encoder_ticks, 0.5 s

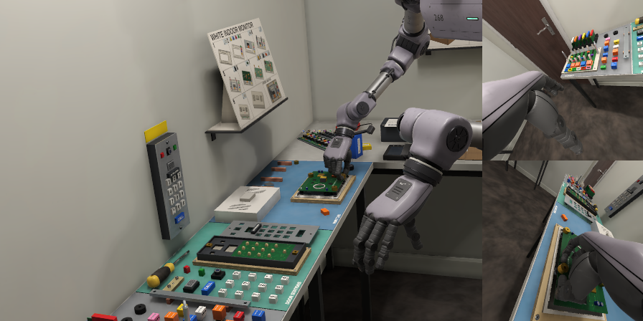R joints -45 41 107 59 -26 -39, 207 -402 28, 0 -1 -100, 85 53 -1, 13, tips 13 27 108, 23 65 109, 5 44 67, -12 42 60, -27 38 54. L joints 22 23 85 23 -71 -2, 593 424 223, 0 0 -100, -100 0 0, 96, tips 15 12 123, 26 -105 124, 5 -106 125, -16 -106 122, -40 -102 103. Torso joints 674. Base. Camera 1113 1197 706, -31 -90 -30, -93 36 -11
1539,2515,3263,2718,1755,1603,13,13,27,108,23,65,109,5,44,67,-12,42,60,-27,38,54,2300,2306,3018,2312,1243,2026,96,15,12,123,26,-105,124,5,-106,125,-16,-106,122,-40,-102,103,674,0,0,2048

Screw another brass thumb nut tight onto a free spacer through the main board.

1583,2572,3236,2934,1650,1320,0,17,40,103,22,54,104,5,44,70,-11,41,62,-27,38,56,2300,2306,3018,2312,1243,2026,96,15,12,123,26,-105,124,5,-106,125,-16,-106,122,-40,-102,103,674,0,0,2048
